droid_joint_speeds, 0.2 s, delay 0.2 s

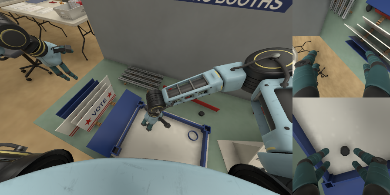R joints 98 17 -117 119 -96 65 142, 314 -14 82, 1 0 -100, -77 64 0, 57, tips 19 -36 131, 19 37 130, -19 36 131, -19 -37 131. L joints -2 96 16 119 82 -75 47, 485 400 311, 51 8 -85, -82 -25 -52, 112, tips 19 66 131, 19 -66 131, -19 -66 131, -19 66 131. Torso joints 642. Base. Camera 124 8 609, 55 4 -83, 7 -100 0

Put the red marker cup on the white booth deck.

[0.21, 0.88, -0.26, 0.09, 0.01, 0.03, -1.18, 0.50, 0.000, 0.000, 0.000, 0.000, 0.000, 0.000, 0.000, 0.000, 0.000, 0.000, 0.000, 0.000, 0.02, -0.03, -0.01, -0.01, -0.01, -0.02, -0.02, 0.00, 0.000, 0.000, 0.000, 0.000, 0.000, 0.000, 0.000, 0.000, 0.000, 0.000, 0.000, 0.000, 0.000, 0.000, 0.000, 0.00]
